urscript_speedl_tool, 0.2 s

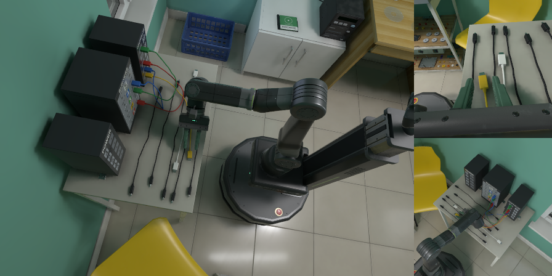R 43 927 327, -7 63 -78, -100 0 9, 32. Base. Camera 1754, 11 93 36, 99 -11 0

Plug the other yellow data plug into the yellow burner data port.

speedl(in_tool([-0.003, -0.002, 0.004, 0.00, 0.00, 0.00]), a=5)
rq_move(182)
set_base([0.000, 0.000, 0.00])
